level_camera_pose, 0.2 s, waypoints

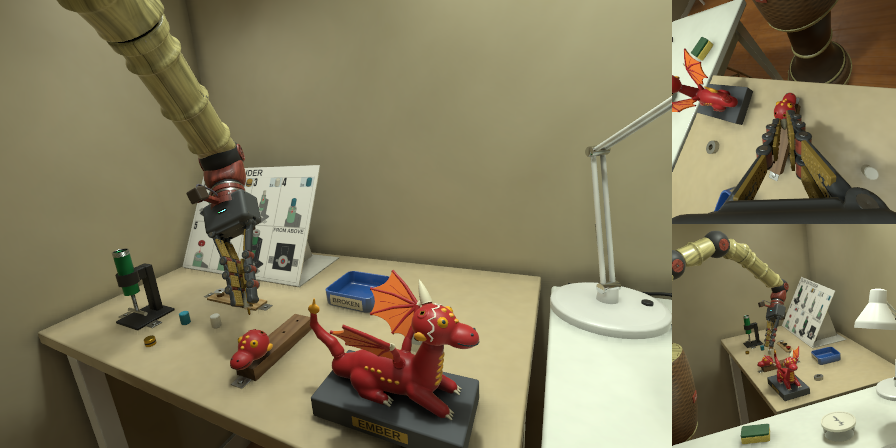R -180 264 564, 18 77 -61, -92 35 18, 9. Camera 371, -3 27 96, 99 11 0
R455566391518577439408535518009

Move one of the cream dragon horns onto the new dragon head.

R455567390518578440408535517000
